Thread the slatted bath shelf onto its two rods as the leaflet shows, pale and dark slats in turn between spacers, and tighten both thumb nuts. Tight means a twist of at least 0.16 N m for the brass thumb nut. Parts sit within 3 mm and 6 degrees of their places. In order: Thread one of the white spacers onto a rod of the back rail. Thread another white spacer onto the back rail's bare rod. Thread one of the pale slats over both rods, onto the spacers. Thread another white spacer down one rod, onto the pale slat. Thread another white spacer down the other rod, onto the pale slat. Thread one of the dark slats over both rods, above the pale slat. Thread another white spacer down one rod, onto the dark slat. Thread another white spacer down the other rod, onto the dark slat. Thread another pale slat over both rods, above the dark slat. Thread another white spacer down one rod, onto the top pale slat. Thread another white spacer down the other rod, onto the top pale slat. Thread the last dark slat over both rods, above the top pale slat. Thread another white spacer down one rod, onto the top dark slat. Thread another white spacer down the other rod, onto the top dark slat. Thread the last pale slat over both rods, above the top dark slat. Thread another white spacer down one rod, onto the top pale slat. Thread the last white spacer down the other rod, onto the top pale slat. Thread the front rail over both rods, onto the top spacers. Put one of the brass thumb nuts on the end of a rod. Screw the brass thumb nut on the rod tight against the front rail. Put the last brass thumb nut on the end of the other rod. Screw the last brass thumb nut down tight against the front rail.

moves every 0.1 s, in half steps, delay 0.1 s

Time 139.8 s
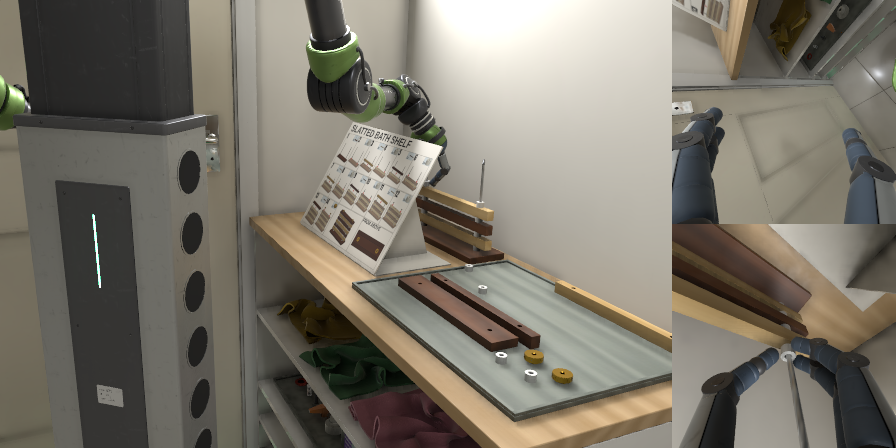C516 R560586645509593536410492543015t500485645i512517645m488518646e503523554 L398604584534564569472577442126t500575645i512426647m488426647e353507491

Rm500504500
Rm500501500
Ri500501500
Rm500499500
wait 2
R487480477499498502500
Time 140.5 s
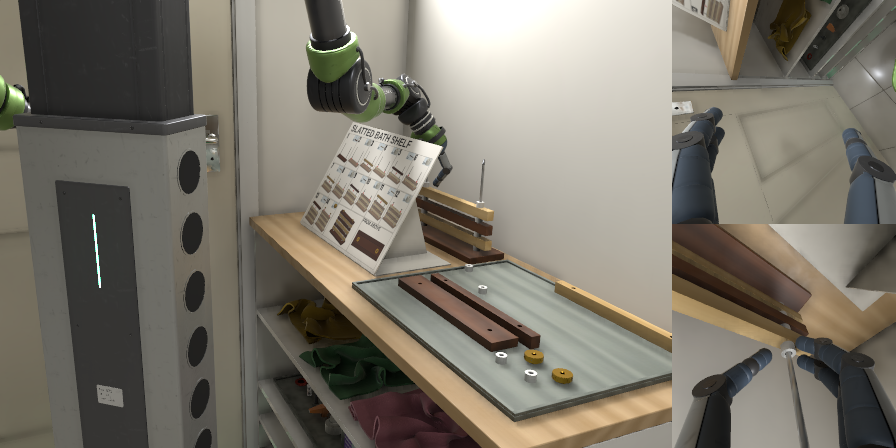C516 R560586645509593536410492543026t500478645i512521646m488521646e503523554 L398604584534564569472577442126t500575645i512426647m488426647e353507491

R481460455499498511500t500497500i500502500m500502500
R500440429495498534500
R527426412494500556500
R547416398497506564500
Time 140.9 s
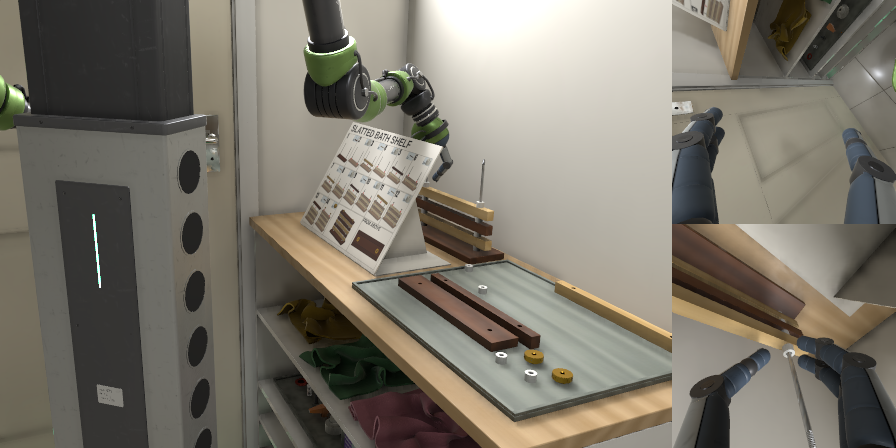C516 R558579637499594535411484542030t500476645i512523646m488523646e502525549 L398604584534564569472577442126t500575645i512426647m488426647e353507491

R550410384503514561500
R543410371509524546500
R532412362512534532500
R518418355514544517500
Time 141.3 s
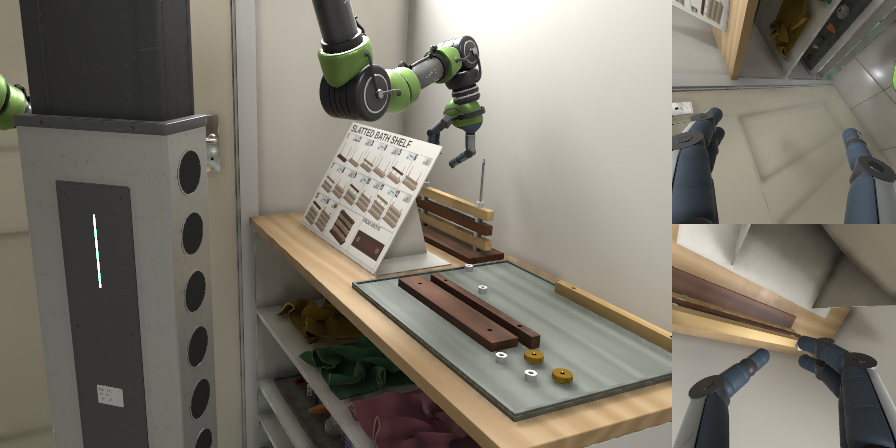C516 R566565618473588539425456549031t500475645i512523646m488523646e510525544 L398604584534564569472577442126t500575645i512426647m488426647e353507491

R509424350512552502500
R503434344509560491500
R500446342503566481500
R498464341497572476500
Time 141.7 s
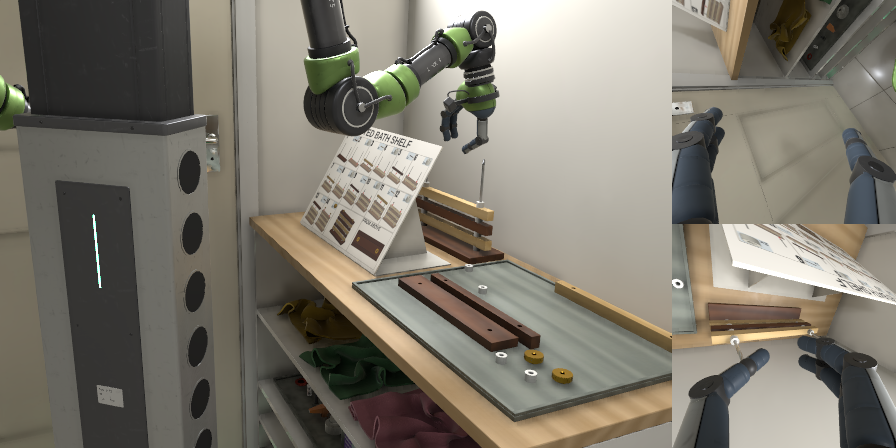C516 R568553593487584552443451566031t500475645i512523646m488523646e503529530 L398604584534564569472577442126t500575645i512426647m488426647e353507491

R500484342491576475500
R507514346485576481500
R516542354481574489500
R526572366482568504500
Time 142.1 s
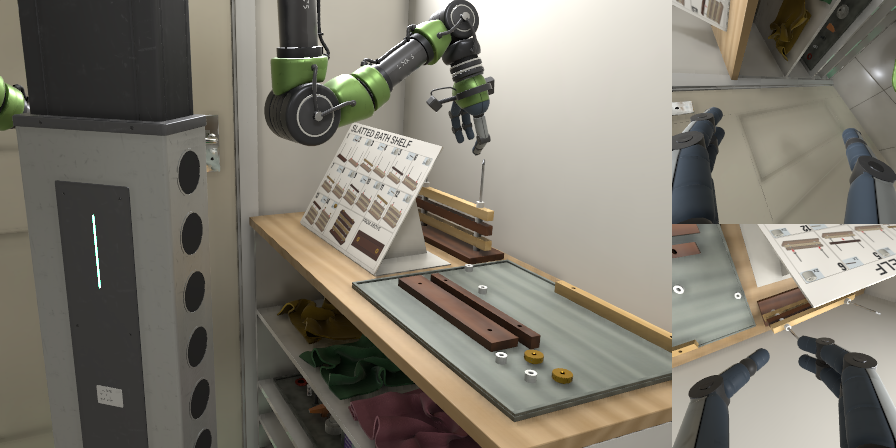C516 R569551567519586547471460587031t500475645i512523646m488523646e487532518 L398604584534564569472577442126t500575645i512426647m488426647e353507491

R535594378487560516500
R540608385494554524500
R543612389498550529500
R539612387503550529500
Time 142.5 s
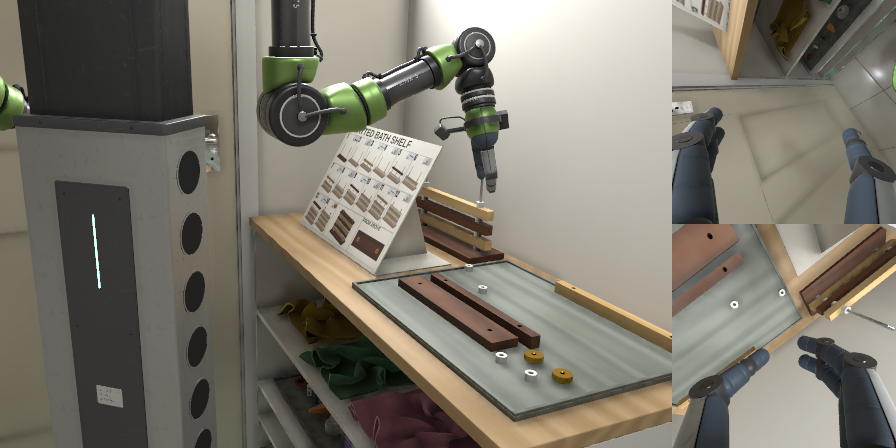C516 R575566546525591533506465593031t500475645i512523646m488523646e483532516 L398604584534564569472577442126t500575645i512426647m488426647e353507491

R533608381505552528500
R528600374506554526500
R522592368505558523500
R514582362501560519500
